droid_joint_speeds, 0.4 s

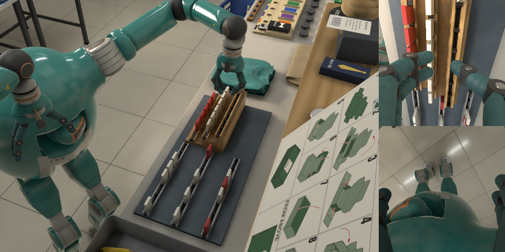R joints 143 65 -60 131 136 -96 -156, 256 -96 249, 0 -1 -100, -15 -99 1, 126, tips 0 -75 145, 12 74 147, -12 74 147. L joints 143 116 -104 106 -75 101 38, 391 487 155, -2 0 -100, 93 36 -2, 20, tips 0 19 146, 12 -18 146, -12 -18 147. Torso joints 389. Camera 992 -318 963, -50 51 -70, 72 70 0

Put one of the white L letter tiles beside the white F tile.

[0.00, 0.00, 0.00, 0.00, 0.00, 0.00, 0.00, 0.00, 0.000, 0.000, 0.000, 0.000, 0.000, 0.000, 0.000, 0.000, 0.000, -0.14, -0.32, 0.08, 0.46, 0.13, -0.33, 0.72, 0.84, 0.000, 0.000, 0.000, 0.000, 0.000, 0.000, 0.000, 0.000, 0.000, 0.000]
